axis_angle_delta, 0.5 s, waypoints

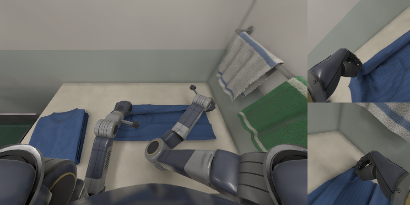R 492 -327 868, 22 0 -98, 37 -93 9, 0, tips 16 45 122, 22 57 126, 4 55 124, -13 50 122, -27 53 109. L 426 146 918, 33 -4 -94, -94 11 -33, 0, tips 17 -49 121, 20 -60 127, 3 -53 124, -12 -49 122, -28 -51 109. Base. Head 0 54. Camera 105 0 1455, 58 0 -81, 0 -100 0

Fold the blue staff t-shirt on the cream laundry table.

right position: -0.1 0.0 -0.1; rotation: -0.03 -1.00 0.01 0.4; thumb: 0.2 2.0 -1.0; index: -0.3 -1.6 -0.7; middle: 0.1 -0.6 -0.3; ring: 0.0 0.0 0.0; little: 0.0 0.1 0.0
left position: -0.4 0.0 -0.3; rotation: -0.04 -1.00 -0.04 0.5; thumb: 0.2 -1.7 -0.9; index: 0.0 2.0 -0.9; middle: 0.1 0.6 -0.3; ring: 0.0 0.0 0.0; little: 0.0 0.0 0.0
